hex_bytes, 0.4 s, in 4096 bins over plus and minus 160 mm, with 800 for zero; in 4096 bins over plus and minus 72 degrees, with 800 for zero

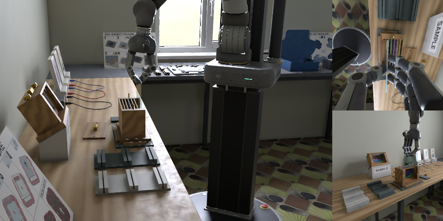R -105 342 1574, -10 100 -2, -98 -10 -17, 0, tips 0 -13 175, 30 6 178, 0 8 177, -30 8 177. Base. Camera 596, 0 29 96, 100 -2 0

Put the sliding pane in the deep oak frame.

7FE7C2A86800800800FFF800800800800800800800800800800800800800800800
